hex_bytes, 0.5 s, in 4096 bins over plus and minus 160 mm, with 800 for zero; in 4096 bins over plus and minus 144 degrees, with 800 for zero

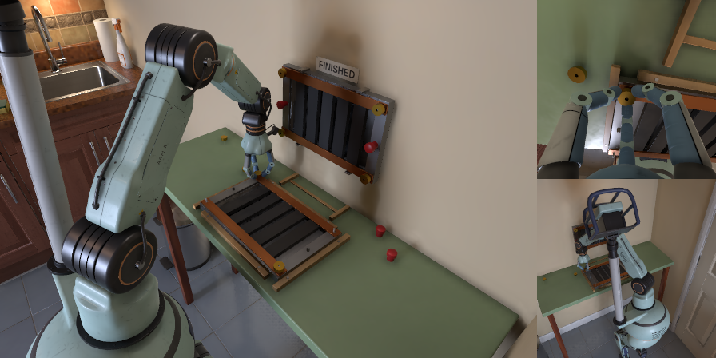R -44 632 895, 0 100 0, 34 0 -94, 20, tips 0 -17 146, 16 8 146, -16 10 146. Base. Camera 677, -1 59 80, 100 2 0

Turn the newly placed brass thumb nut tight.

7F78068058058025E4CD280072984B8EE87C86B7008A7875800800800
